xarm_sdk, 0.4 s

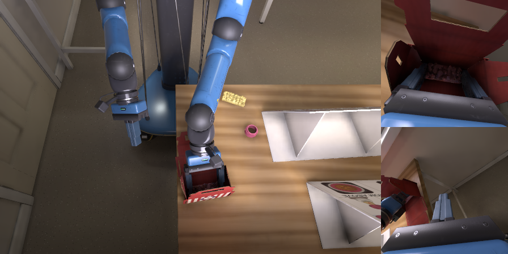R 542 -106 69, 72 15 -68, -21 -88 -42, 0. L 673 108 27, 70 13 -71, 18 -98 0, 84. Base. Camera 819 20 746, -44 6 -90, 1 100 6
right.set_servo_cartesian([541.9, -106.3, 69.1, -148.1, -36.8, -34.1])
right.set_gripper_position(0)
left.set_servo_cartesian([673.4, 107.5, 27.0, -179.8, -45.1, 10.1])
left.set_gripper_position(760)
base.move(0.0, 0.0, 0.0)

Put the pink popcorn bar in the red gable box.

right.set_servo_cartesian([541.7, -106.3, 69.1, -148.1, -36.8, -34.1])
left.set_servo_cartesian([678.2, 107.9, 22.4, -179.9, -45.2, 10.0])
left.set_gripper_position(850)
